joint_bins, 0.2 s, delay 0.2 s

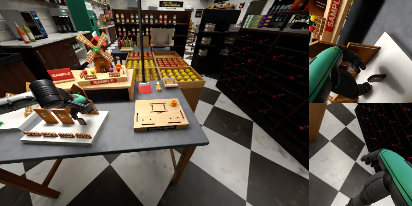R joints 85 135 -44 132 97 -80 43, 278 -487 293, 1 0 -100, 78 -62 1, 96, tips 15 -12 123, 21 106 124, 4 106 125, -13 107 122, -28 104 102. L joints 103 71 -98 119 48 -72 41, 533 318 97, 5 39 -92, -99 12 0, 28, tips 15 -25 125, 24 -68 125, 7 -69 125, -10 -40 66, -21 -39 60. Torso joints 209. Base. Head -4 30. Camera 164 -7 449, 77 -7 -63, -8 -100 1

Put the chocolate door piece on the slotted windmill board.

128 128 128 128 128 128 128 255 128 128 128 128 128 128 128 128 128 128 128 128 128 128 128 128 128 128 128 128 128 128 74 128 128 128 128 128 128 128 128 128 128 128 128 128 128 128 128 128 128 128 128 128
